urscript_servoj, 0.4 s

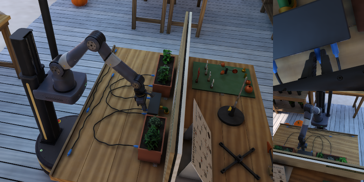R joints 8 53 71 3 42 -11, 640 -75 47, 24 0 -97, 1 -100 0, 12. Torso joints 498. Base. Camera 782 -1210 1222, -13 73 -67, 98 20 3
servoj([0.1437, 0.9248, 1.2453, 0.0557, 0.7325, -0.1918])
rq_move(226)
set_torso([0.498])
set_base([0.000, 0.000, 0.0000])

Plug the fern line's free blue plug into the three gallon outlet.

servoj([0.1443, 0.9352, 1.2262, 0.0741, 0.6920, -0.2051])
rq_move(255)
set_base([0.000, 0.000, 0.0003])
